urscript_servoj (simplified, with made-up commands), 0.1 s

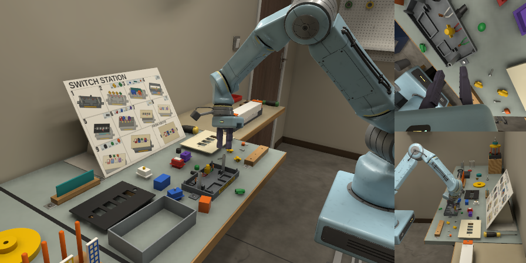R joints -41 41 -45 108 30 76 60, 506 138 86, -18 28 -94, 90 -35 -27, 31. Torso joints 525. Camera 125 903 437, 49 -80 -34, -84 -54 5
servoj([-0.7212, 0.7206, -0.7900, 1.8829, 0.5175, 1.3320, 1.0475])
rq_move(146)
set_torso([0.525])

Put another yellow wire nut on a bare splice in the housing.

servoj([-0.4812, 0.7033, -0.6009, 1.8539, 0.4309, 1.4426, 0.6518])
